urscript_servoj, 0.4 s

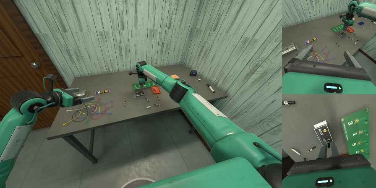R joints 78 10 -67 38 -113 92 -58, 808 -166 70, 0 0 -100, 99 -13 0, 15. L joints 32 43 -15 127 -122 72 3, 594 212 244, 69 -53 -49, -64 -76 -8, 110. Torso joints 591. Camera 139 -17 591, 74 -16 -66, -21 -98 0
servoj([1.3537, 0.1831, -1.1758, 0.6659, -1.9807, 1.6087, -1.0143]) # right
rq_move(220) # right
servoj([0.5569, 0.7471, -0.2593, 2.2128, -2.1329, 1.2520, 0.0505]) # left
rq_move(0) # left
set_torso([0.591])

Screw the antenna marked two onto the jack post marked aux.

servoj([1.3743, 0.1930, -1.2459, 0.6690, -1.9125, 1.5862, -1.9071]) # right
